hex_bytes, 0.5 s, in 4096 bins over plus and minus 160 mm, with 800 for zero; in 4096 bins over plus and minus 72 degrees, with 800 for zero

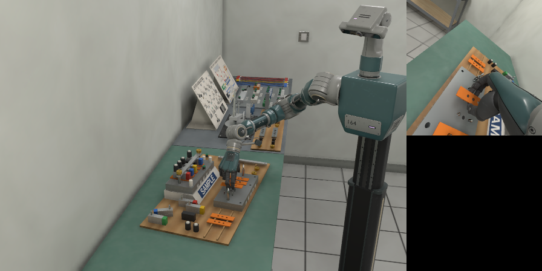R 115 888 1623, 1 100 0, -35 1 -94, 23, tips 14 28 124, 24 66 125, 6 66 125, -10 42 57, -22 41 52. Base. Camera 959, 0 38 93, 100 1 0

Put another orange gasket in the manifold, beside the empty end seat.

7E17F289E7F28087F1E9D800800800800800800800800800800800800800800800800800800
